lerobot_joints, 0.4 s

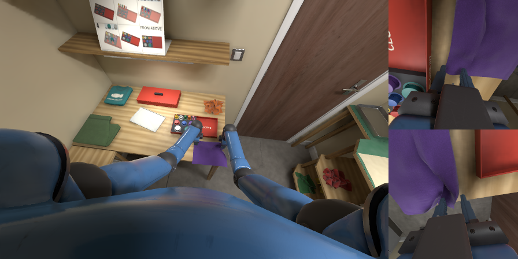R joints -8 17 61 0 -78 -82, 520 -152 30, 0 0 -100, 100 0 0, 36. L joints -20 22 54 0 -75 -70, 520 52 30, 0 0 -100, -100 0 0, 36. Torso joints 826. Base. Camera 97 9 936, 50 7 -86, 14 -99 0
{"right_j1.pos": -8.4, "right_j2.pos": 17.1, "right_j3.pos": 61.1, "right_j4.pos": -0.3, "right_j5.pos": -78.5, "right_j6.pos": -81.6, "right_grip.pos": 38, "left_j1.pos": -20.3, "left_j2.pos": 21.9, "left_j3.pos": 53.8, "left_j4.pos": 0.2, "left_j5.pos": -75.5, "left_j6.pos": -69.7, "left_grip.pos": 39, "t1.pos": 826.1, "forward.pos": 0.0, "left.pos": 0.0, "turn_left.pos": 0.0}

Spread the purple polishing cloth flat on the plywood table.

{"right_j1.pos": -8.3, "right_j2.pos": 16.9, "right_j3.pos": 62.5, "right_j4.pos": -0.3, "right_j5.pos": -79.6, "right_j6.pos": -81.7, "right_grip.pos": 41, "left_j1.pos": -20.1, "left_j2.pos": 21.5, "left_j3.pos": 55.7, "left_j4.pos": 0.2, "left_j5.pos": -76.9, "left_j6.pos": -69.9, "left_grip.pos": 39, "t1.pos": 826.2, "forward.pos": -0.2, "left.pos": -0.1, "turn_left.pos": 0.0}
